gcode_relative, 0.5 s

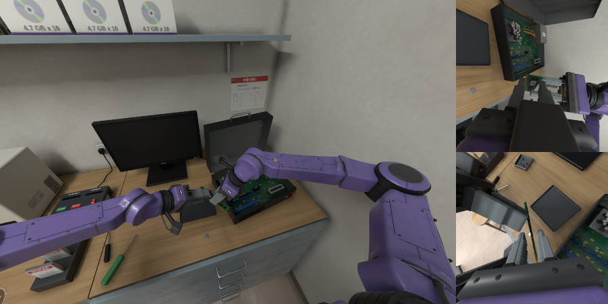R 471 -80 208, 18 54 -82, 84 -53 -16, 24. L 483 -36 223, 30 -82 -48, -18 -54 82, 30. Camera 133 -25 684, 76 -23 -61, -29 -96 0

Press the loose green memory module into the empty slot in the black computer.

T1 G91 G1 X0.9 Y1.5 Z-1.8 A0.0 B0.0 C0.0 S0.0
T2 G91 G1 X0.0 Y0.0 Z0.0 A0.0 B0.0 C0.0 S1.1
